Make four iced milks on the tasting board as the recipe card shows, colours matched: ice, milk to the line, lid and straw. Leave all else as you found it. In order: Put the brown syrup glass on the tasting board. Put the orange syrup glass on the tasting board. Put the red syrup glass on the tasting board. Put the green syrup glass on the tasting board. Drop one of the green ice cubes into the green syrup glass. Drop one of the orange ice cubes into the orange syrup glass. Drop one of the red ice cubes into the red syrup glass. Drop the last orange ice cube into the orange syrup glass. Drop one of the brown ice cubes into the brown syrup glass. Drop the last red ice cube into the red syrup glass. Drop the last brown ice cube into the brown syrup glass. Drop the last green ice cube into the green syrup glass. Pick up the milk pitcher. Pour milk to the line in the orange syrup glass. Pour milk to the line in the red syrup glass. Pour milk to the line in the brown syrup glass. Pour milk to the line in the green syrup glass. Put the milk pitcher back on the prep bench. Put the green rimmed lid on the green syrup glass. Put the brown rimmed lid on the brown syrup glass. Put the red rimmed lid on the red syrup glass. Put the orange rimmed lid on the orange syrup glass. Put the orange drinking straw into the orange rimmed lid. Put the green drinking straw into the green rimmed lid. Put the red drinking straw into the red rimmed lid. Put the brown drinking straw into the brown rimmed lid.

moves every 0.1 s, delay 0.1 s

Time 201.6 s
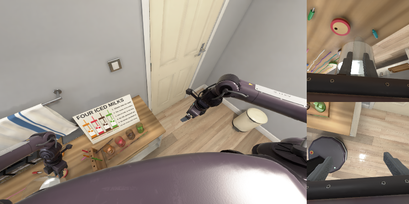C555 R554639326481597516563500577110e627559273 L360690246482585450594500465022e377574234

hold
hold
hold
R490503495501497502500 L501488500
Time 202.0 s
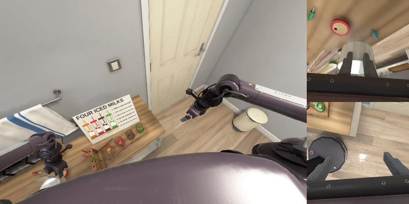C555 R554639326480597516563500577110e627559272 L360690246482585450594500465022e377574234

R477507490501494503500 L502477500
R466511486501492504500 L502470499
R457513483502490506500 L502468499
R453514481502489506500 L505467501499502500500
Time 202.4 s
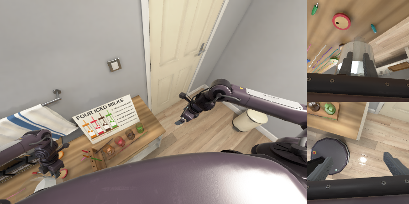C555 R542643322474595516555501583110e625563275 L360681246482585450594500465022e375570231

R452514480502489506500 L510469501499504499500
R452515480502489507500 L520477503499507498500
R452515481502489507500 L530486505499511497500
R452514481502488506500 L536493506499513497500
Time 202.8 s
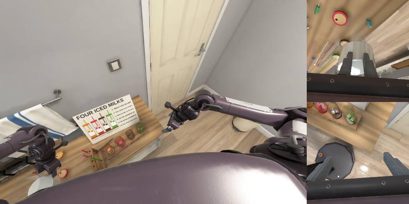C555 R520649314463592513540504591110e619575282 L367670248480586453590497457022e374563226

R453513481502488506500e475526514 L537496506500513497500
R452514480502489507500e474525512 L536496504499513496500
R452514480502489507500e473525509 L535496503499513496500
R453514480502489506500 L534496503500513496500
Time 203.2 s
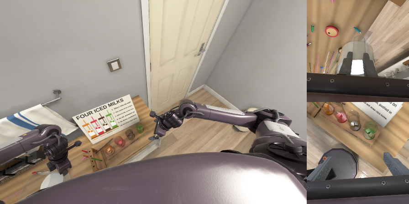C555 R498656305453588508523504597110e607587287 L382669251476587458579493439022e373563228

R453514480502489506500 L534496501500513496500
R453514480502489507500 L533495501499513497500e501503514
R453513480502489507500 L532495501499513497500e501503516
R455513481502489506500 L532495500500513497500e501503516
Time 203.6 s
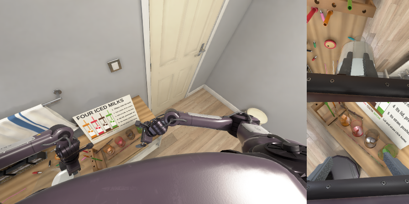C555 R477663297444583501506503600110e594598289 L396669252474590465564489424022e374565232

R458512482502490506500 L531495499500514497500e502504516
R468508486502492505500 L530495499499514497500e503504517
R479506490501495503500 L530495498499513497500e505504517
R491503495500497502500 L529495497500513497500e503505517
